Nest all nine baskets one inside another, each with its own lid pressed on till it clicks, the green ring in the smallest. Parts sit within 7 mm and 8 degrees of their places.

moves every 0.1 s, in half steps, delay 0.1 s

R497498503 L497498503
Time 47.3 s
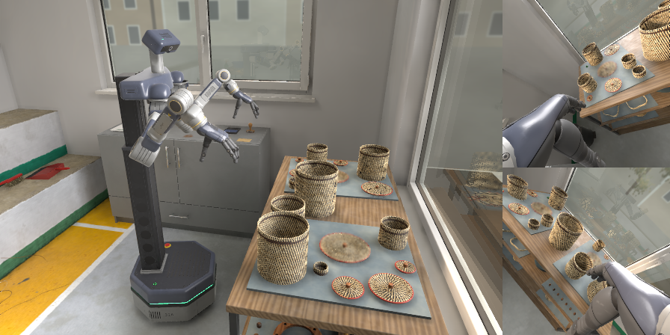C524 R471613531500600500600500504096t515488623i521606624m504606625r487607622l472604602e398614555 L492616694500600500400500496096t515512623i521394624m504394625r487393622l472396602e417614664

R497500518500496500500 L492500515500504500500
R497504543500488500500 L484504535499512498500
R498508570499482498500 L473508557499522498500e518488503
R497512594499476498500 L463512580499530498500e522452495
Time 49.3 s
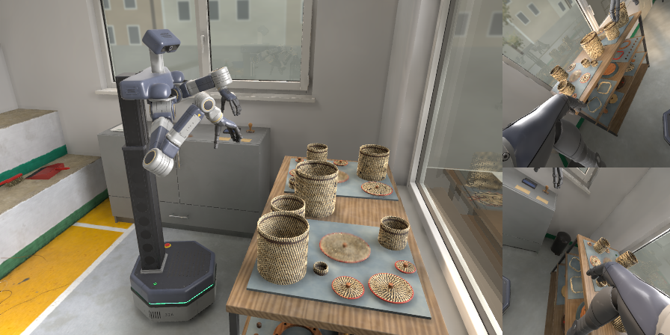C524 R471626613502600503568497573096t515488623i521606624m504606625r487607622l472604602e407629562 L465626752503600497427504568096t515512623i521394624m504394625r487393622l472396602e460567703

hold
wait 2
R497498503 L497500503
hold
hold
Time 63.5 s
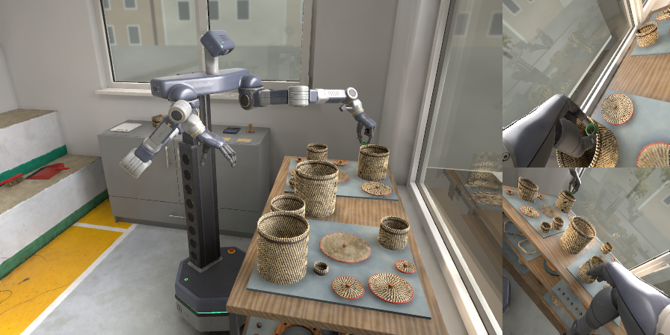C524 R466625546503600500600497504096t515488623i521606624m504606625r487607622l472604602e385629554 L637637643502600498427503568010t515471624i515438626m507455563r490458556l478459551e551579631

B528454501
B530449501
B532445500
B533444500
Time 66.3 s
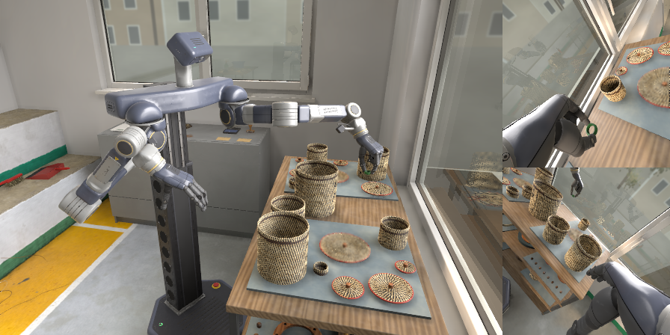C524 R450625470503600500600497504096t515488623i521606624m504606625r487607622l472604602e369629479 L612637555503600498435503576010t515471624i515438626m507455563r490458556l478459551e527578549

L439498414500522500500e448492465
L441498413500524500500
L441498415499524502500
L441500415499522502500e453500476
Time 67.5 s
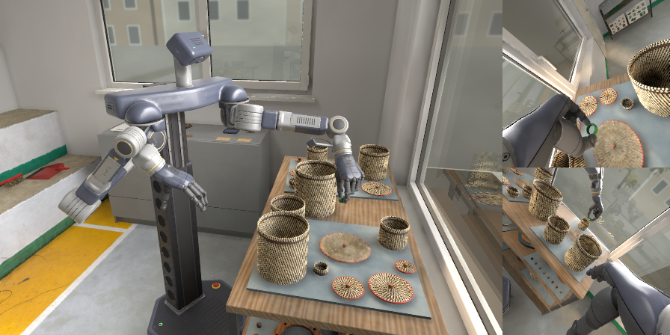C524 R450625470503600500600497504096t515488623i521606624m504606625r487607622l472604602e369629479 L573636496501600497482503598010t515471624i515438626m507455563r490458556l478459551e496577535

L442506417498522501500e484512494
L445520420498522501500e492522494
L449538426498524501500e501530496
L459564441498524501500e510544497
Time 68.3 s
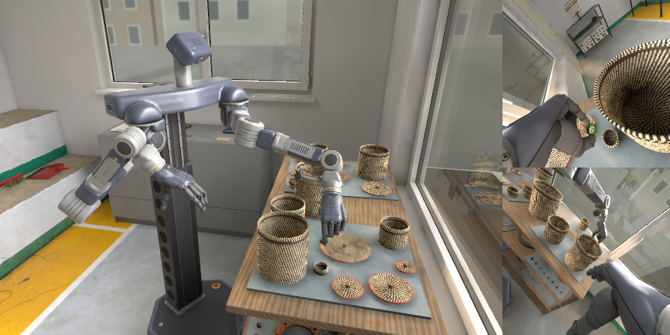C524 R450625470503600500600497504096t515488623i521606624m504606625r487607622l472604602e369628479 L556661471499600497516503599009t515471624i515438626m507455563r490457556l478459551e500593535

L500560506498512499500
L497530505498508499500
hold
L501498502
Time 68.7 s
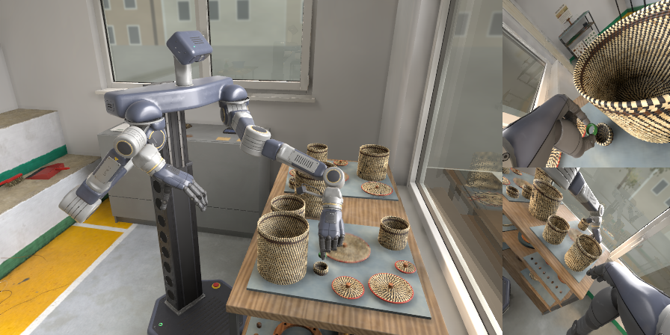C524 R450625470503600500600497504096t515488623i521606624m504606625r487607622l472604602e369629480 L556670471499600497522503597009t515471624i515438626m507455562r490457556l478459551e503598536

hold
hold
hold
hold
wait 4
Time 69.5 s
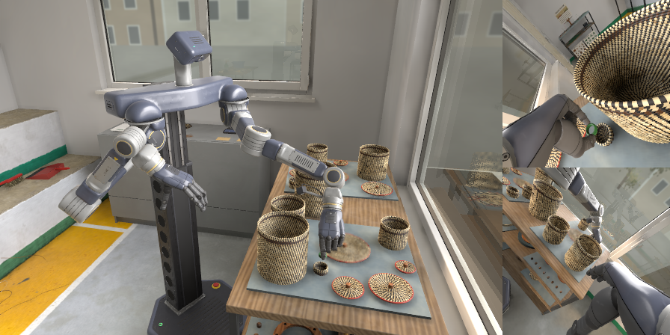C524 R450625470503600500600497504096t515488623i521606624m504606625r487607622l472604602e369628479 L556670471499600497522504598009t515471624i515438626m507455563r490457556l478459551e503598536

L501498504
hold
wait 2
L497512503
L495526504t502485496i503515495
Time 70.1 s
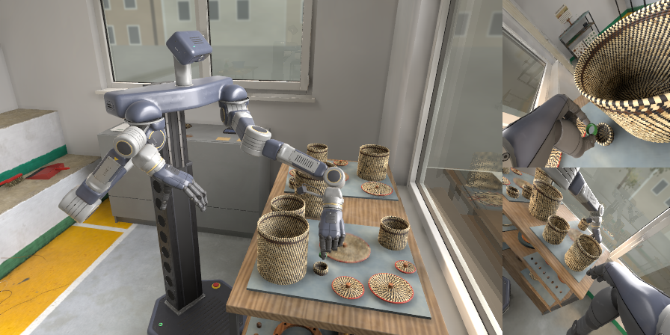C524 R450625470503600500600497504096t515488623i521606624m504606625r487607622l472604602e369628479 L556671471499600497522503598009t515471624i515438626m507455563r490457556l478459551e503599536

L497530503
L499524502
L499520504
L499518504
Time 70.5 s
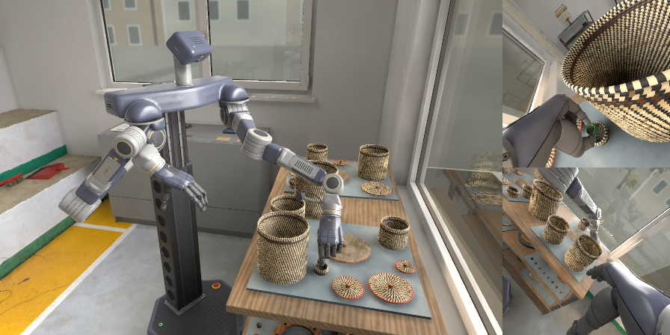C524 R450625470503600500600497504096t515488623i521606624m504606625r487607622l472604602e369628479 L556677471499600497522503598009t515471624i516438626m507455562r490457556l478459551e504602537

L499512504
L499506504t501489497i501511496
L499500504t500496499i500504499
Lt500501500i500499500
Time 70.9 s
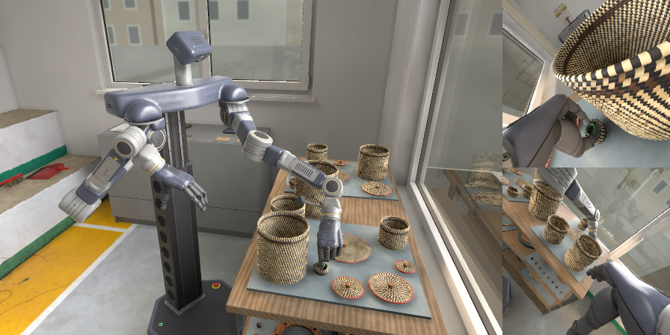C524 R450625470503600500600497504096t515488623i521606624m504606625r487607622l472604602e369628479 L556679472499600497522503598010t515471624i516438626m507455563r490457556l478459551e505603537

L499496502t500502500i500498500
Lt500503500i500497500
L501494502t500503500i500497500
L501492502t500503500
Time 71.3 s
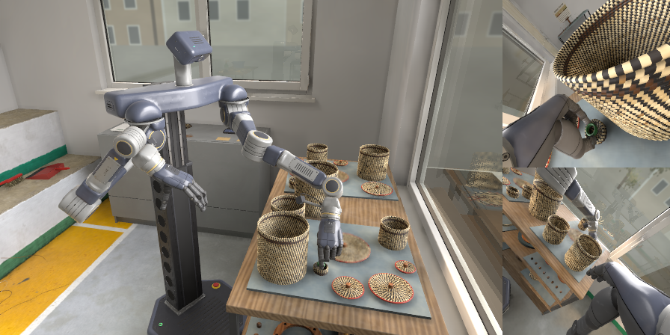C524 R450625470503600500600497504096t515488623i521606624m504606625r487607622l472604602e369628479 L556678471499600497522504598015t515474624i516434626m506455563r490457556l478459551e505603537

L499486504t500501500i500497500m500501505r500502503l501502502
L499478504t500499500m500501506r500503504l500502505
L499474502t500499500m500499507r500501505l500501504
L499474502i499500499m500500506r500501503l500501506
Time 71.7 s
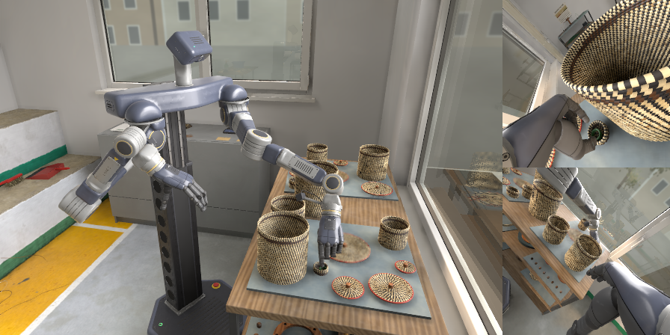C524 R450625470503600500600497504096t515488623i521606624m504606625r487607622l472604602e369628479 L556674471499600496522504598016t515475624i516431626m506456568r490459560l478461554e504601536

L499480504m500500502r500500502
L499486504i499500500m500500502r500500502l501500504
Lm500500502r500500502l501500502e504492499
Lm500501503r500500502
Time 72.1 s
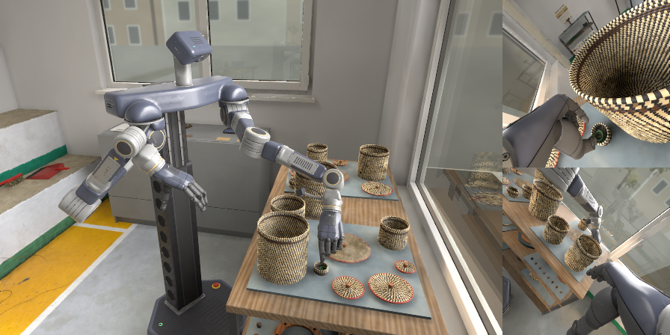C524 R450626470503600500600497504096t515488623i521606624m504606625r487607622l472604602e369629479 L556672472499600496522504597016t515475624i515431625m507456572r490459563l479461559e503599536

L501498502m500500502r500500502
Lm500500502r500500502
L499494504500498500500i500502500r500500502
L499472504500492500500i500501500
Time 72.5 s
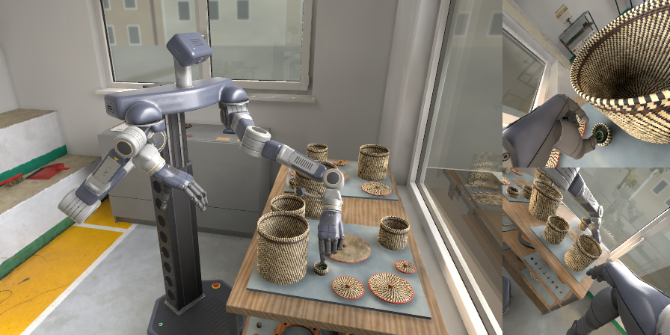C524 R450625470503600500600497504096t515488623i521606624m504606625r487607622l472604602e369629478 L556671472499600497521503598016t515475624i515431626m507456574r490459565l479461559e503598536

L499444502500488500500
L499416504500480500500
L501398510500474500500e460442491
L507394525500474500500e465436496
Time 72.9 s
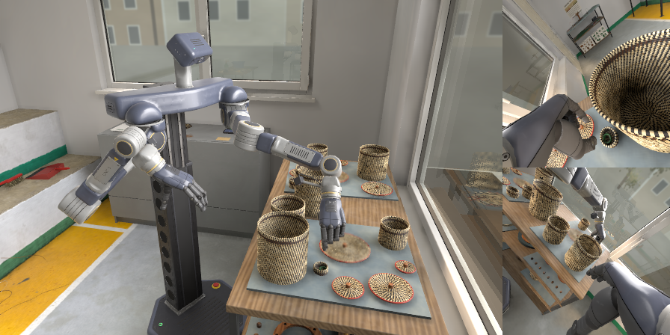C524 R450625470503600501600497504096t515488623i521606624m504606625r487607622l472604602e369629479 L556654472500600496507504600016t515475624i515432626m507456575r490459566l479461559e495589534

L519402542500474500500e471446500
L530424566500472500500e480458502
L538446585501472502500e489460505
L544470598502474501500e497474505
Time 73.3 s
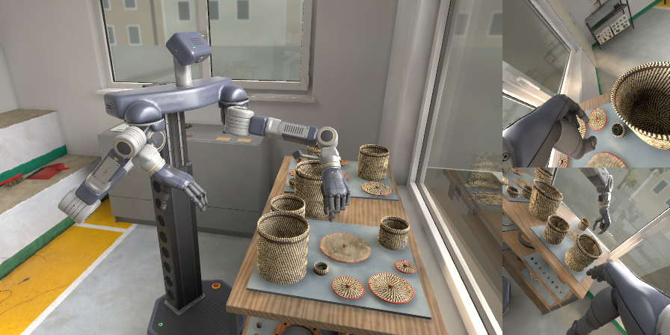C524 R450626470503600500600497504096t515488623i521606624m504606625r487607622l472604602e369629479 L562637485500600496486504599016t515475624i515432626m507456575r490459566l479461559e489578534

L545486601502474499500e507482504
L547494603500474500500
L547494603500474500500
L547496603502472499500e525494505
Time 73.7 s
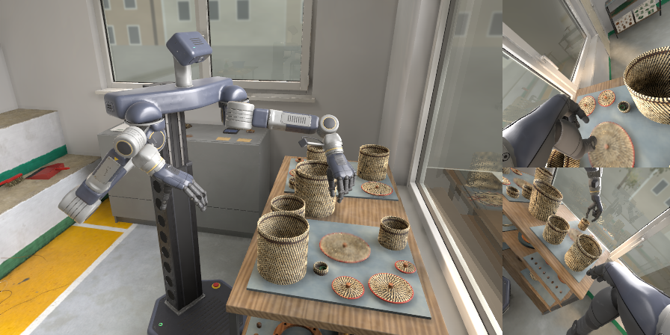C524 R450625470503600500600497504096t515488623i521606624m504606625r487607622l472604602e369629479 L573635507501600496467504594016t515475624i515432626m507456575r490459566l479461559e491575535

L545496601502472499500e531492507
L545496601500474500500e536494508
L545496603500474500500e540498509
L548496605500472500500e545498512
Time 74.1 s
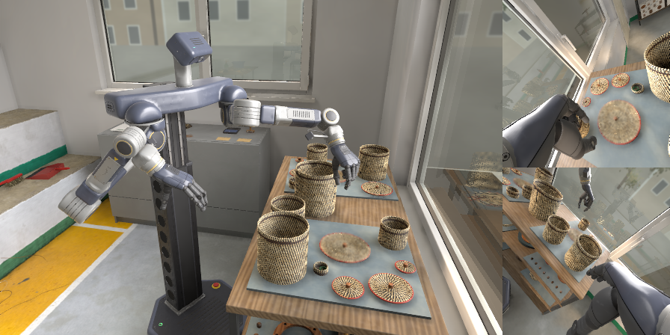C524 R450625470503600500600497504096t515488623i521606624m504606625r487607622l472604602e369629479 L583634529502600497448504585016t515475624i515432626m507456575r490459566l479461559e498573537

L547496603500472500500e548498515
L545496601500474500500e551502516
L545496603502474501500e554502519
L547496603502472501500e557500525
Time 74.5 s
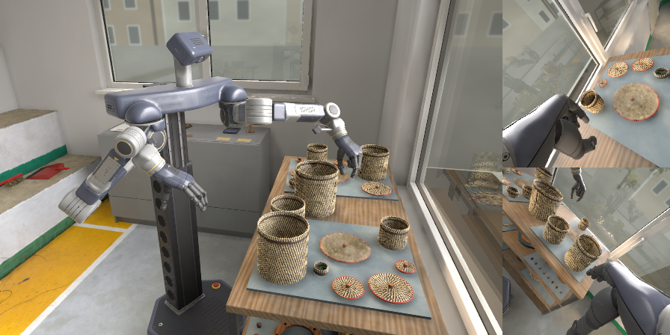C524 R450625470503600500600497504096t515488623i521606624m504606625r487607622l472604602e369629479 L593634551502600498431503573016t515475624i515432626m507456575r490459566l479461559e509573541

L547500601500472500500e558506526
L544512599499472498500e556512527
L544526598499474498500e557520529
L541538594500474500500e557526531
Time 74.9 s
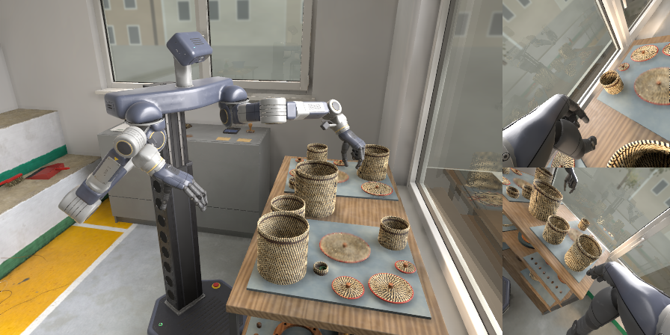C524 R450625470504600500600496504096t515488623i521606624m504606625r487607622l472604602e369629479 L603636572503600498418504557016t515475624i515432626m507456575r490459566l479461559e522575547

L540548590500472500500e556534533
L539554589500472500500e552536535
L539556589502472499500e551540539
L539554589501472498500e548536542
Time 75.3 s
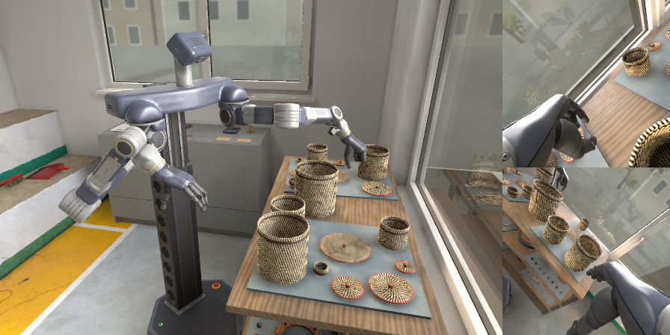C524 R450625470503600500600497504096t515488623i521606624m504606625r487607622l472604602e369629479 L612648592503600499408503538016t515475624i515432626m507456575r490459566l479461559e534582555

L535554583499474498500e544540543
L529544569500478500500e534536536
L521532550500484500500e523526527
L512516528501492498500e510508514
